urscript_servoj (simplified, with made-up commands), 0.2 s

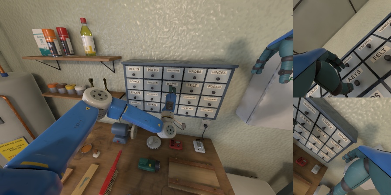R joints 106 76 -57 90 -89 97 -141, 562 -254 190, 0 0 -100, 100 0 0, 96, tips 15 -12 123, 21 106 124, 4 106 125. L joints 92 39 -104 98 -33 -100 120, 700 39 25, 100 8 0, 0 0 -100, 45, tips 15 -17 124, 21 -77 126, 4 -77 125. Torso joints 867. Camera 143 25 269, 86 26 -45, 29 -96 0
right: servoj([1.8553, 1.3230, -0.9961, 1.5681, -1.5594, 1.6965, -2.4537])
right: rq_move(0)
right: set_thumb([0.015, -0.012, 0.123])
right: set_index([0.021, 0.106, 0.124])
right: set_middle([0.004, 0.106, 0.125])
left: servoj([1.6067, 0.6726, -1.8081, 1.7151, -0.5721, -1.7437, 2.0882])
left: rq_move(135)
left: set_thumb([0.015, -0.017, 0.124])
left: set_index([0.021, -0.077, 0.126])
left: set_middle([0.004, -0.077, 0.125])
set_torso([0.867])

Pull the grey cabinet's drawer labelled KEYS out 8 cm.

right: servoj([1.8552, 1.3225, -0.9963, 1.5672, -1.5597, 1.6962, -2.4543])
left: servoj([1.6030, 0.6683, -1.8063, 1.6953, -0.5728, -1.7316, 2.0951])
left: rq_move(137)
left: set_thumb([0.015, -0.018, 0.124])
left: set_index([0.021, -0.075, 0.126])
left: set_middle([0.004, -0.076, 0.125])
